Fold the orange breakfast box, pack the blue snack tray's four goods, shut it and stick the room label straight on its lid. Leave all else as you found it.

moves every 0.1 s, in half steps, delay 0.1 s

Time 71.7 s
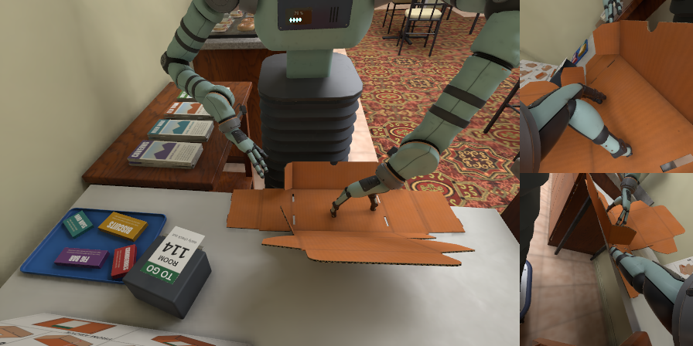C541 R484632411502600498560498420024t546587562i522620581m504626589e424578486 L552634364497600500600503508080t512511602i518411604m504410605e607527380

hold
Lm502513502
Lt494494501
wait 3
Lt495494501
R502498497501500503500
R500500496494496510500 Lm502512503
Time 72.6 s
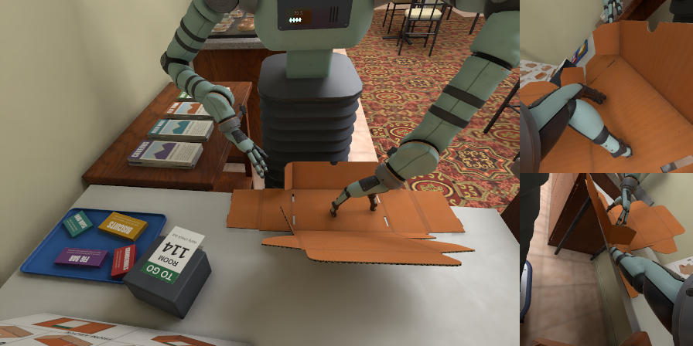C541 R484632411501600498560498420024t546587562i522620581m504627589e424578486 L552634364497600500600503508080t512511602i518411604m504411605e607527380

R498504492484490518500
R496506491478488524500 Lm501511503
R496508491477488526500
R496508491477486526500
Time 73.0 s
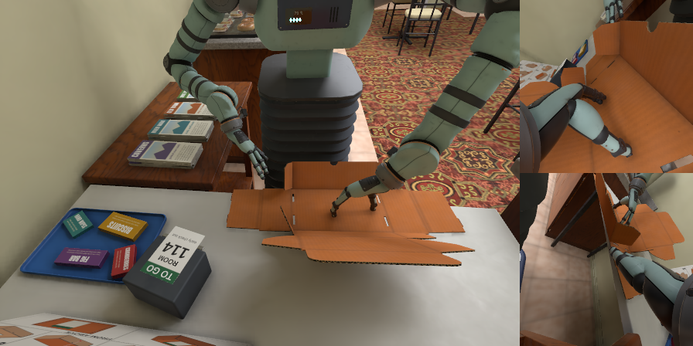C541 R483633409488598485566497425024t546587562i522620581m504627589e427580488 L552634364496600500600504508080t512511602i518411604m504411606e607527380

R496508491477486526500
R496510491477488526500m500500499
R498514492478488524500
R505536489484492518500 Lt496495500m501511502
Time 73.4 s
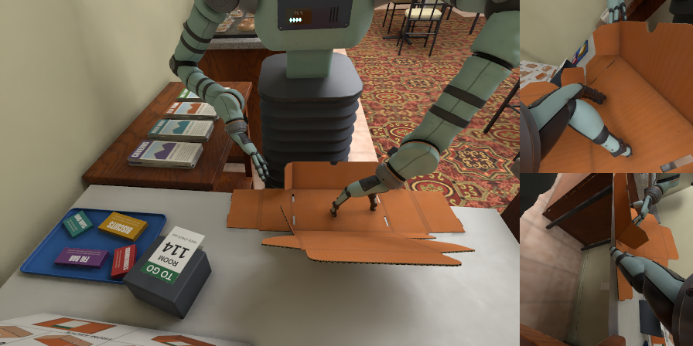C541 R481635407472590467574498432023t546587562i522620581m504626590e431582491 L552634364496600500600504508080t512511602i518411604m504411606e607527380

R511562486492496509500m500504495
R510546471497498505500m500504495 Lm501510502
R503510457
R502472462
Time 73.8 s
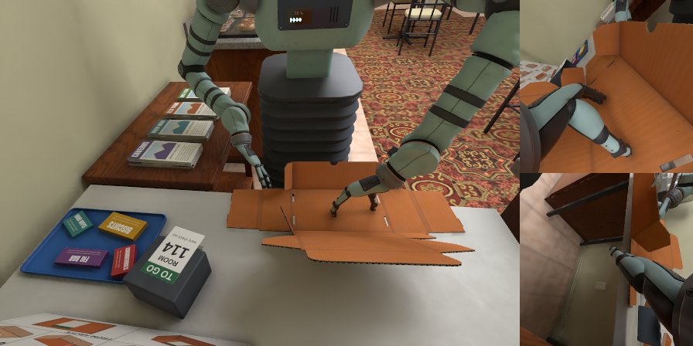C541 R482645402466585460576500435023t546587562i522620581m504626590e436587487 L552634364496600499600504508080t512510602i518411604m503411606e607527380

R506440475 Lm501511501
R516430477m499503496 Lt496495501
R528434470m497504494 Lm501510501
R546444467m497505494 Lt497495501
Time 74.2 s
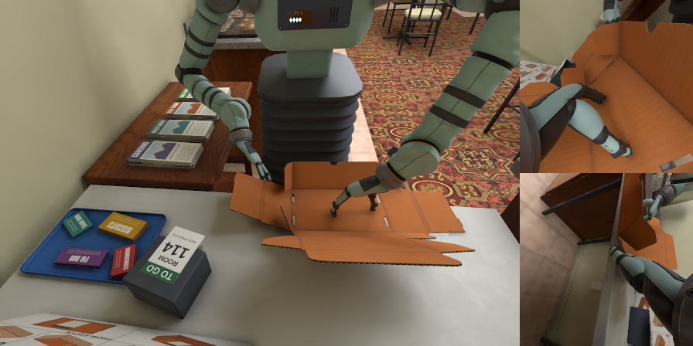C541 R484633396466585461576500435023t546587562i523620582m505625590e435588482 L552634364497600500600503508080t512511602i518411604m503411605e607527380

R559454468m499504495
R563470477i499502498m500500499 Lm502509502
R561486488
R543494495
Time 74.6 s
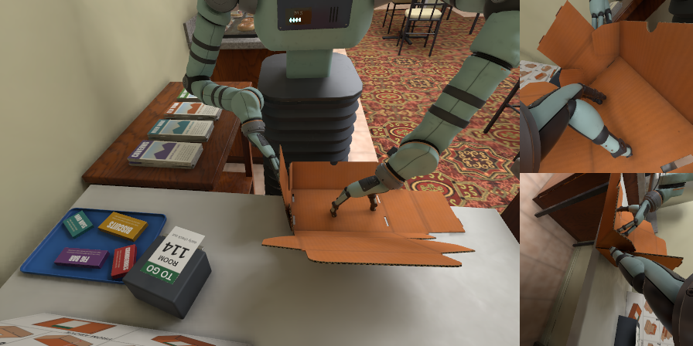C541 R496626390466585461576500435022t546587562i521617584m503626589e446594475 L552634364497600500600503508080t512511602i518411604m504411605e606527380

Ri501505495m500504495
R483500501i502505494m500504495
R451504503i503505495 Lm501509502
R444510511i503504495 Lt497495500
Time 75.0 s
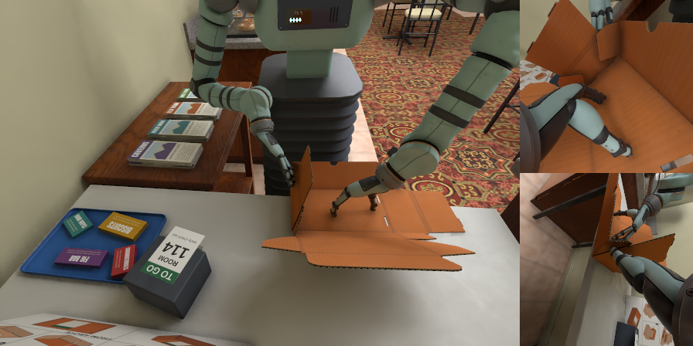C541 R496626390466586461576500435023t546587563i521619582m503626590e443593476 L552634364497600500600503508080t512511602i518411604m504411605e606527380

R451518519i503503496
R455518540
R454512564i501500500
R470492561508498495500i499498502 Lt497495501
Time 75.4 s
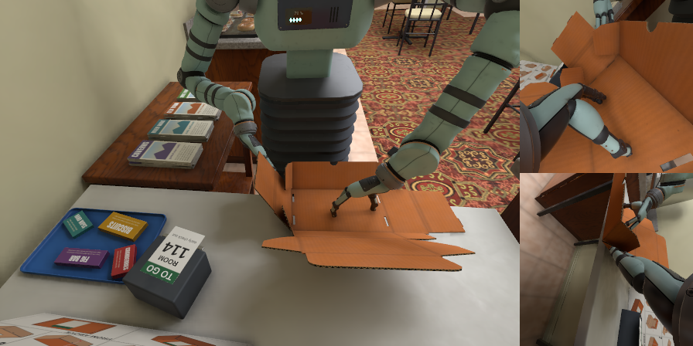C541 R484629398467586461576500435025t546587562i524623578m503626589e433585487 L552634364497600500600503508080t513510602i518411604m504410605e606527380

R493468542517496487500i499498503
R510450522525496482500e457474474 Lt498495501m501509503
R520440510528496482500e461482453
R517456503520498486500
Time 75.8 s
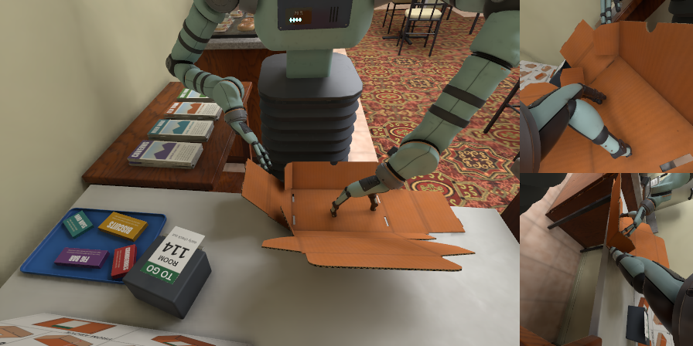C541 R483622407477593472578500437024t546587562i523621581m503626589e424579484 L552634364497600499600503508080t512510602i518411604m503410605e607527380

hold
R503496499 Lm501509502
hold
hold
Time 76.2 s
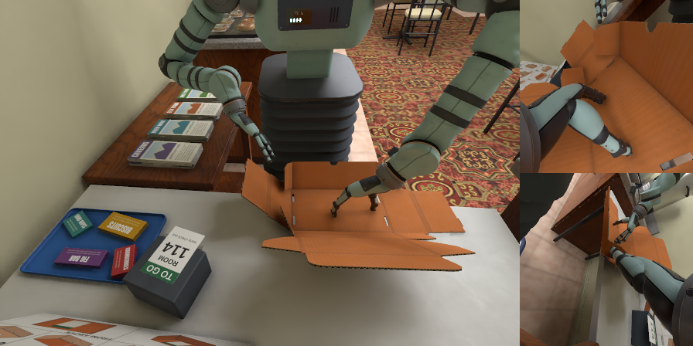C541 R485618408481595477578501437024t546587562i523621581m503626589e423579482 L552634364496600499600504508080t513510602i518411604m504410606e607527380

hold
Rt503499501i499498502 Lm501509501
Rt516484510i498492509m500497502 Lt498496501
Rt518460525i497484515m500489508
Rt500436537i496477517m500476513
Rt464423533i497478514m500468511 Lm501508502
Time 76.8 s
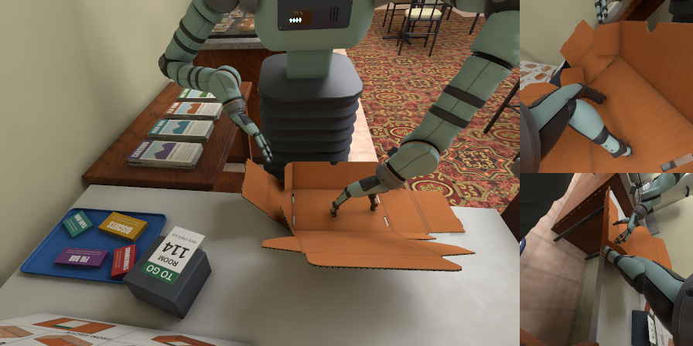C541 R485618407481595477578501437038t563564578i521610592m503618596e423579482 L552634364497600500600503508080t513511602i518411604m504411605e606527380

Rt454438519i498484509
Rm500488502
Rt483482498
Rt491492498
